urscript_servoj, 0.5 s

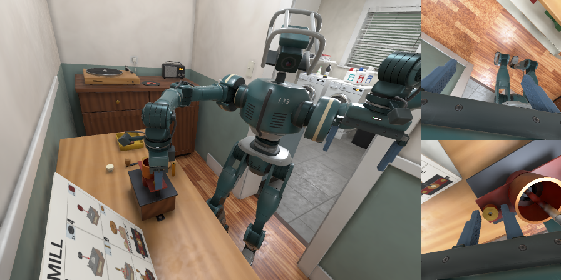R joints 94 12 -88 47 -89 96 75, 609 -118 136, -1 -1 -100, -63 -77 2, 35. L joints -11 127 34 108 131 -95 35, 357 312 316, 0 0 -100, 0 -100 0, 110. Torso joints 372. Base. Camera 913 220 529, -76 -45 -47, -56 82 13
servoj([1.6388, 0.2073, -1.5353, 0.8227, -1.5546, 1.6685, 1.3016]) # right
rq_move(175) # right
servoj([-0.1917, 2.2176, 0.5934, 1.8875, 2.2804, -1.6525, 0.6079]) # left
rq_move(0) # left
set_torso([0.372])
set_base([0.000, 0.000, 0.0000])

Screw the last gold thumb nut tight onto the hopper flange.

servoj([1.6386, 0.2033, -1.5358, 0.8203, -1.5642, 1.6724, 0.1156]) # right
